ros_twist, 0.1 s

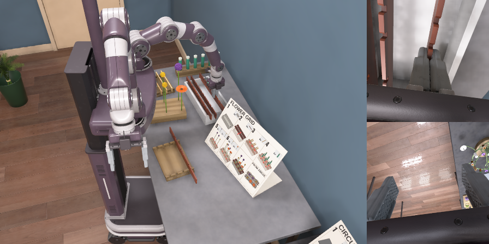R 103 -498 575, 5 -35 -94, 99 14 0, 94. L 465 372 93, 0 0 -100, 93 36 -1, 5. Base. Camera 276 -1140 1442, 0 69 -72, 100 0 0

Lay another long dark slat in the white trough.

right_twist: {linear: {x: 0.000, y: 0.000, z: 0.000}, angular: {x: 0.00, y: 0.00, z: 0.00}}
right_gripper: {position: 0.094}
left_twist: {linear: {x: 0.003, y: 0.002, z: -0.010}, angular: {x: 0.00, y: 0.00, z: 0.00}}
left_gripper: {position: 0.000}
cmd_vel: {linear: {x: 0.000, y: 0.000}, angular: {z: 0.00}}
